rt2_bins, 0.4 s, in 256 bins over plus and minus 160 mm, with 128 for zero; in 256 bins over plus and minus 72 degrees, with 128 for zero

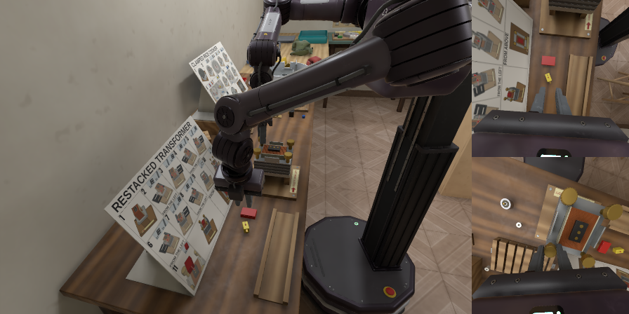R 447 -19 154, 0 0 -100, -11 99 0, 24. L 520 278 142, -7 -25 -96, -96 27 0, 20. Base. Camera 514 775 629, 3 -82 -57, -100 0 -6

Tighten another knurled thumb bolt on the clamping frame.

0 128 128 128 128 128 128 165 128 128 128 128 128 128 209 128 128 128
